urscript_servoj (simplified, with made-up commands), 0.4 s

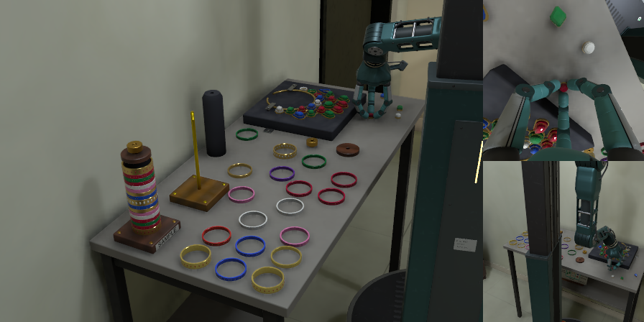R joints -75 -6 83 -41 -66 -99, 215 246 17, 0 0 -100, -99 -12 0, 15, tips 0 -15 153, 14 8 153, -14 8 153. Torso joints 830. Base. Camera -1338 158 739, 83 25 -49, 26 -96 -5
servoj([-1.3022, -0.1049, 1.4484, -0.7084, -1.1514, -1.7195])
rq_move(229)
set_thumb([0.000, -0.015, 0.153])
set_index([0.014, 0.008, 0.153])
set_middle([-0.014, 0.008, 0.153])
set_torso([0.830])
set_base([0.000, 0.000, 0.0000])

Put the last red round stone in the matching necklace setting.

servoj([-1.3021, -0.0984, 1.4280, -0.7132, -1.1408, -1.7096])
rq_move(255)
set_thumb([0.000, -0.009, 0.150])
set_index([0.005, 0.004, 0.149])
set_middle([-0.006, 0.004, 0.149])
set_base([0.000, 0.000, 0.0003])
